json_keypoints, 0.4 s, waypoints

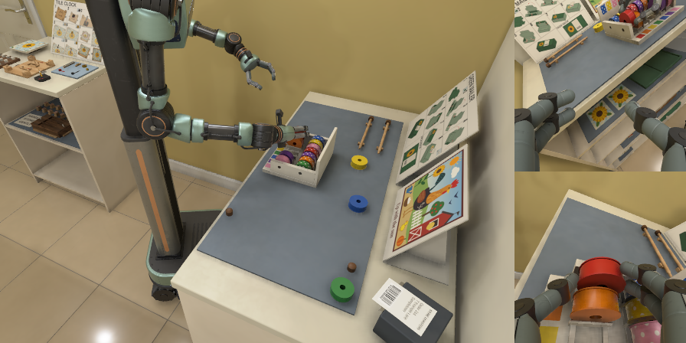R 466 -101 79, 60 66 -44, 80 -45 40, 47, tips 0 -32 145, 12 30 146, -12 34 146. L 386 239 121, 57 -67 -47, -81 -40 -43, 56, tips 0 37 146, 12 -36 147, -12 -36 147. Base. Camera 246 -1112 782, 6 75 -66, 100 -8 0
{"right": {"points": [393.6, -180.4, 132.7, 439.1, -85.5, 66.0, 492.5, -115.9, 92.9], "thumb": [0.0, -32.1, 145.0], "index": [11.5, 29.9, 146.3], "middle": [-11.5, 34.3, 146.4]}, "left": {"points": [317.1, 319.3, 177.3, 354.9, 223.7, 104.9, 416.6, 253.7, 137.2], "thumb": [0.0, 36.6, 145.6], "index": [11.5, -36.2, 146.7], "middle": [-11.5, -36.4, 147.0]}, "base": [0.0, 0.0, 0.000]}

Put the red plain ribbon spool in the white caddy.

{"right": {"points": [393.5, -180.3, 114.9, 445.0, -88.9, 51.0, 486.5, -112.5, 71.9], "thumb": [0.0, -22.3, 143.1], "index": [11.5, 25.3, 145.1], "middle": [-11.5, 22.9, 144.6]}, "left": {"points": [317.0, 319.5, 177.3, 355.4, 224.1, 105.1, 416.0, 253.5, 136.8], "thumb": [0.0, 36.5, 145.6], "index": [11.5, -35.2, 145.8], "middle": [-11.5, -35.8, 146.8]}, "base": [0.0, 0.0, 0.001]}
